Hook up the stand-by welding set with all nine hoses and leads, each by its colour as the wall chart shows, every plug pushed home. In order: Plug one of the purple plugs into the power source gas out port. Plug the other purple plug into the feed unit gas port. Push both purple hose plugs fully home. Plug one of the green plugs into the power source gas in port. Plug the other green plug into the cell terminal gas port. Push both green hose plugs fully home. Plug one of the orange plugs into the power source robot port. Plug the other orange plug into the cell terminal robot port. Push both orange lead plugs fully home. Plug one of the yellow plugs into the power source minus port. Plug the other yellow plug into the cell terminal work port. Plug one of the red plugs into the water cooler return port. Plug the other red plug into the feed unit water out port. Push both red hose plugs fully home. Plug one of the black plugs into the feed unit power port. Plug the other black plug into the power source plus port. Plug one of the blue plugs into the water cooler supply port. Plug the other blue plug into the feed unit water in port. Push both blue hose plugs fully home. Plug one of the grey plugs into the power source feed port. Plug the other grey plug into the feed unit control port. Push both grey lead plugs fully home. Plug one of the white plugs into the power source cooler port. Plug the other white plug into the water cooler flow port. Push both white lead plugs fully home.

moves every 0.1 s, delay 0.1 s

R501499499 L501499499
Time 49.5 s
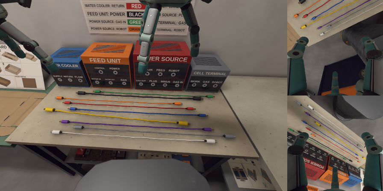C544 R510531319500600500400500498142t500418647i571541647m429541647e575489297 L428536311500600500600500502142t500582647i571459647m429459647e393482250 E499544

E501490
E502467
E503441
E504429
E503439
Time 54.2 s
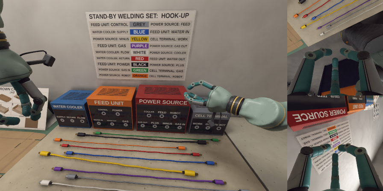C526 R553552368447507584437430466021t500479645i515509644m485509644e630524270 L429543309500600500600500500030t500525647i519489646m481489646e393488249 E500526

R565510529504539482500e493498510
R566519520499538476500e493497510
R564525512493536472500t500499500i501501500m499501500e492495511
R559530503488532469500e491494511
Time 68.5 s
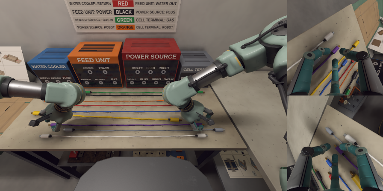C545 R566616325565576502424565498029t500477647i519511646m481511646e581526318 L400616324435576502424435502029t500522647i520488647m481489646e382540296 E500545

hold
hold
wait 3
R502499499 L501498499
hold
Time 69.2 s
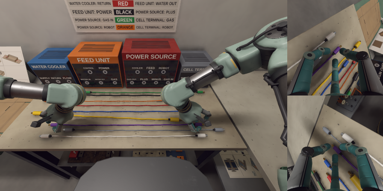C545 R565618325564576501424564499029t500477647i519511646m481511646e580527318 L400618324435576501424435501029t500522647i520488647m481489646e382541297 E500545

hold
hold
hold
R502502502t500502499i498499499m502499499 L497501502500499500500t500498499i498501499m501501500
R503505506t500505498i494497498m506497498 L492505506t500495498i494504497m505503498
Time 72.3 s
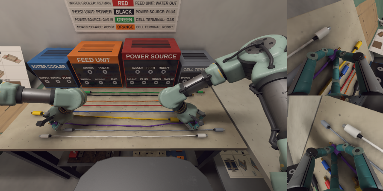C545 R566625331570571500429570500010t500489644i513505645m487505645e576536322 L393625330429571500429429500010t500511644i513495645m487495645e383547298 E500545

Lt500500501i489503495m511502495
hold
hold
Li489502495
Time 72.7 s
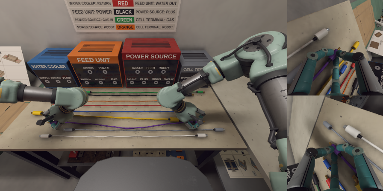C545 R566624332571570500430571500010t500489644i513505645m487505645e576536322 L393624330428570500430428500010t500511645i513495645m487495645e383547299 E500545

R501497499 L502496499
R500488498500499500500 L502488499m512502494
R500477498500498500500 L503477499501502499500
R498465499501496501500 L504466499501504499500m512501494
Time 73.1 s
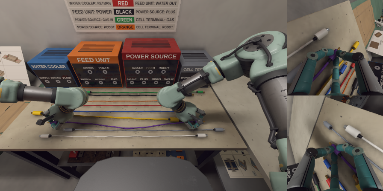C545 R566623332571570501430571500010t500489644i513505645m487505645e576534321 L393623330428570500430428500010t500511645i513495645m487495645e383545299 E500545

R495458499502494501500e505469491 L505458499502506499500e493477489
R491452500502491502500 L508452501502509498500
R487450501503488503500 L512449504503512498500t500501500i489501495
R481449503503485504500i491497496 L516449507504515497500
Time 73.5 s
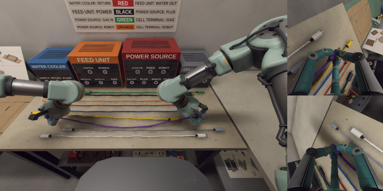C545 R565613332570571505429571497010t500489644i513505645m487505645e577526319 L394613330429571504429429503010t500511645i513495645m488495645e381540296 E500545

R476452505504482504500 L520453510505518497500i488501494
R470457506504479504500 L524458512505521496500m512501494
R466461507505477505500e497481492 L527463514506523496500
R463465508505476505500m508497496e499487494 L528466516506524495500
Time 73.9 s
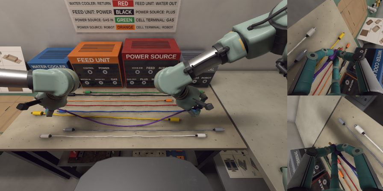C545 R558598334565573520428568487010t500489644i513505645m487505645e577515315 L399599334434573520428432512010t500511644i513494645m488495645e379533292 E500545

R462466509506475506500 L529468517506525495500
R462467509506475506500 L530468517506525495500
R462467509506474506500 L530469517507525495500m512501494
R462468509506475506500 L530469517507525495500
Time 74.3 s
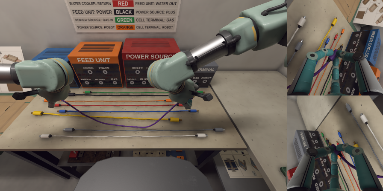C545 R546588337553575539429565472010t500489644i513505645m487505645e576511312 L408589340446574540429434527010t500512644i513494645m488495645e377532289 E500545

R461468510506474506500 L530470517507525494500
R460471510506475506500 L531471517507526494500
R458474511506474506500e506515507 L533474517507526494500
R456478512506475506500e504522511 L535477517507526495500
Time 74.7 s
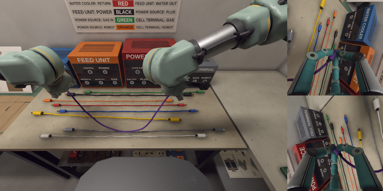C545 R531578342533575558436563456010t500489644i513505645m487505645e578510312 L419580347466573559435436542010t500512644i513494645m488494645e374536286 E500545

R453482513506474506500 L537481516507526495500
R450487514506475507500 L539485516507525495500
R448491515506474507500 L541488515507525494500
R445495515506474506500 L542491515507525494500
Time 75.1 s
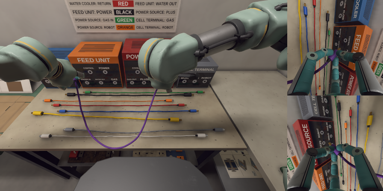C545 R518573346514573567444562445010t500489644i513505645m487505645e578516315 L429575352484571569444436552011t500512644i514494645m488494645e373539286 E500545

R444497516506474506500 L543494514507526494500
R446501517506476506500e487555519 L542497515507525495500
R449505519505478506500i490498496e487558517 L540501516506523495500
R457511521505481505500e489560514 L535508518505520496500
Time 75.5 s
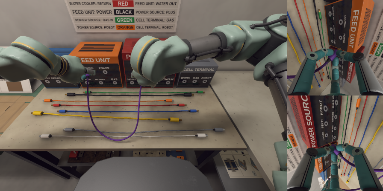C545 R498572352489569572458562434010t500489644i513505645m487505645e573533322 L444573358510565575456435562011t500512644i514494645m488494645e374546288 E500545

R464517523504483505500i490498495m508496496 L530514519505516496500
R473525525503487504500 L523523521504513497500
R480531527503490503500 L517529522503509498500
R488539529m509497496 L510537524
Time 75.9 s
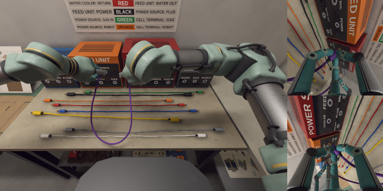C545 R487576358475566571467563430010t500489644i513505645m487504645e571545324 L452576363524562575464434566011t500512644i514494645m488494645e375551290 E500545

R494544531 L506543526501503499500
R499548532 L502547527
R501549533 L501549527
R502549533 L501549527
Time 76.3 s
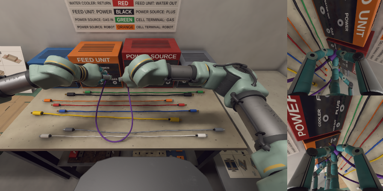C545 R484589367470564571469564429010t500489644i513505645m487505645e571560324 L455589371529561574467433567011t500512644i514494645m488494645e377559293 E500545

R502549533 L501549527
R501546530 L501546526
R501542528 L501542524
R501536524 L501536520
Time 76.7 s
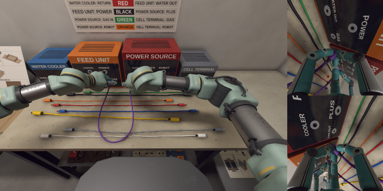C545 R484606379470564571469564429010t500489644i513505645m487505645e570573322 L455606381529560574467433567011t500512644i514494645m488494645e382570295 E500545

R502530519 L501530516
R502522514 L500522512
R502515509 L501515508
R501508505 L501508504
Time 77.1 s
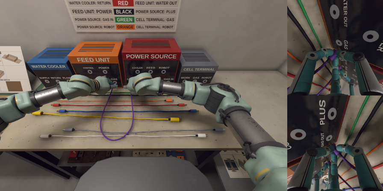C545 R484615385470564571469564429010t500489644i513505645m487505645e568577322 L455614386529560574467433567011t500512644i514494645m488494645e384574296 E500545

R501503502
hold
hold
hold
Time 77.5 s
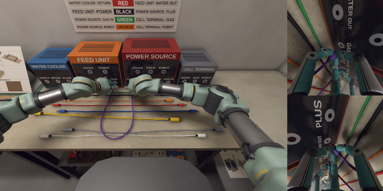C545 R484617387470564571469564429010t500489644i513505645m487505645e568578321 L455617387529560574467433567011t500512644i514494645m488494645e385575297 E500545

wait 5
R500498501 L501499502499499500500
R500498503 L501499505498498500500
R500498505 L500500508497498500500
R500499507 L501500509
R500499508 L500499508498499501500
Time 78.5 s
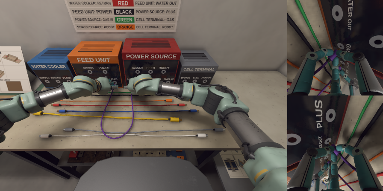C545 R483617388470564571469564429010t500489644i513505645m487505645e567578322 L455617389528562574466435568011t500512644i514494645m488494645e386575299 E500545

R500499508 L501498508
R500498506 L501497506
R501498504 L502498505m512502494
R501498502
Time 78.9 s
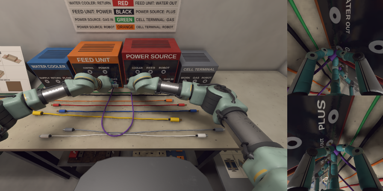C545 R483618390470564571469564429010t500489644i513505645m487505645e566577322 L454617392527563573466435568011t500512644i514494645m488494644e388574300 E500545

Ri491497496 L501498502
Rt500501500
R502499501
hold
hold
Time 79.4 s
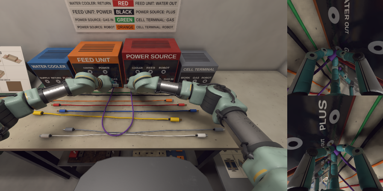C545 R483617391470564571469564429010t500490644i513505645m487505645e566577322 L455617392527563573466435568011t500512645i514493645m488493644e388574301 E500545

R502499503t500506496i485493491m515494491 L501498504t500496498i480507488m518508489
R502499506500500500500t500507496 L501498506t500494497i482507489m516507490
R501499504t500502499i495498498m505498498 L501498504t500498499i494502497m506502497
R501499501t500498501i501501501m499500501 L501498500t500502501i501499501m499499501
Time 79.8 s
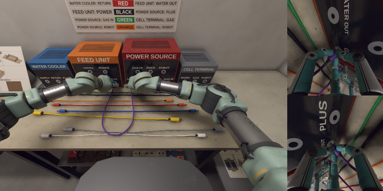C545 R483617392470564571469564429008t500491643i513505644m487505645e566577322 L454617393527563573466435568009t500510644i513494644m488494644e388574301 E500545

R501499498t500496501i502502500m497501500 Lt500504501i502498501m498498501
R501499496t500495501i502502500m497501500 L501499496501499500500t500505501i502498500
R500501492504502500500m498501500 L502501491504499500500i501499500
R499503487508504500500i501501500 L503504484508498500500
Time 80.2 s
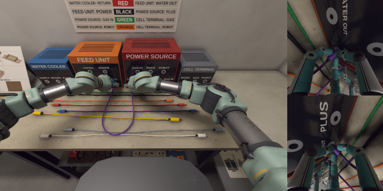C545 R483618391470564571469564429015t500487644i516507645m485506645e566577322 L454617393527563573466435568016t500514645i516492645m486492645e388574300 E500545

R498505482512505500500 L503505479511498500500
R497505481513505501500t500498500m499501500 L503506477512498500500
R498503486510504501500t500497501i500501500m499502500 L503503483i499500500
L502502489t500499500i498501500
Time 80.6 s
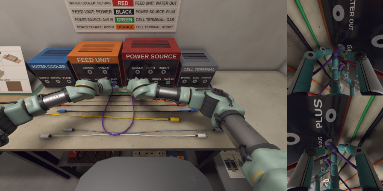C545 R483619388473557578467570437018t500485644i516508645m484506645e566582320 L455619388525556579465429561017t500516645i517492645m486492645e386580297 E500545

Lt500498499
R501499498t500500502i498500501m502501501 L502499498501500500500t500502501i499499501m501500501
R501499498501500500500t500499501m503500501 Lt500503501i498500501m501501501
Rt500497501i498499501 Li498500501m502501501
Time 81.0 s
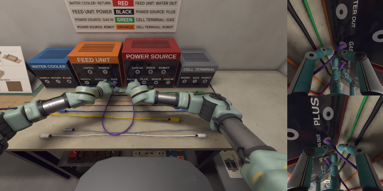C545 R482619386474553581465573441020t500482646i516508645m483508646e565586319 L455619386525553581464427558017t500517646i515492645m486492645e385582295 E500545

Ri497498500m504498500 L501499499i497501501m503502501
Ri496498500m504498500 Li496502500m503502500
Ri496498500m504498500 Li496502500m504502500
Ri496498500m504498500 Lt500499500i499501499m501501499
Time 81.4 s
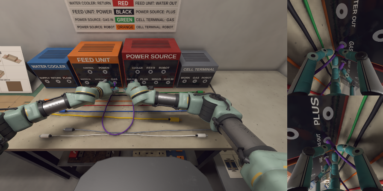C545 R482620386474552581465573442016t500479647i512507646m488507646e565586319 L455619386525552582464427558014t500519646i512493647m489494646e385583295 E500545

Rt500504499i497498498m503498498 Lt500495498i494503496m506504496
Rt500511496i489494493m511494493
Rt500517492i482490487m518490487 Lt500495498
R501498499t500514493i484491489m515491490 Lt500494498i494503497m505503497
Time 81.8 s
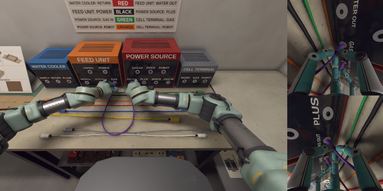C545 R482620386474552581465573442010t500482646i509505645m491505645e565586319 L455619386525552582464427558010t500518646i510494645m492496645e385583295 E500545

R501497500t500513494i485491490 L500496500i493504497m506503497
R502495502t500514493i482490488m517491489 L500495502t500493497i492504496m507504496
R502495506t500515493 L499495506t500492497i491505496m508505496
R502496509m518490488 L500496509i491506495m510505495
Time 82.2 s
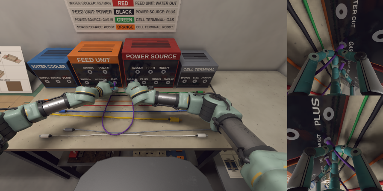C545 R482619387474552581465573442008t500484645i509505645m492504644e565586319 L455619386525552582464427558009t500517646i509494645m492495645e385582295 E500545

R502497512t500515492i480489486m519489487 L500497512t500492496i490507494m511506494
R502498514t500517491i478487484m521488485 L501498514t500491496i488508493m512507493
R503499515 L500498515i487508492m513508492
R503499515 L500498515t500491496i486509492m514509492
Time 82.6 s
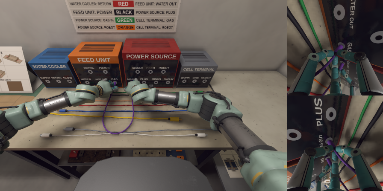C544 R482618390474553581465573441007t500486644i509506645m492505644e565584321 L455619389525552581464427558008t500514645i509493645m492494645e387582298 E500545

R503499515 L499498514t500491496i485510491m515510491
R502498512 L499498511t500490495i484511490m516511490
R503497512 L499497511t500490495i483512489m516512489
Lt500489494i482513488m517512488
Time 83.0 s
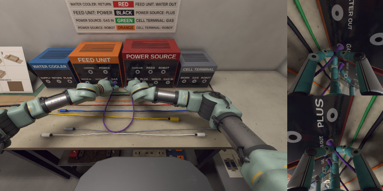C544 R482618391474553581465573441007t500487644i509507645m492506644e564584322 L455618391525553581464427558007t500513644i509492645m492493645e387581299 E500545

L499497511i481513487m518513487
L499498511501499500500t500489494i480514486m519514486
hold
Lt500488493i479515485m521515485
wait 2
R503498506 L499498505
R503498501t500512493i478485484 L499498500
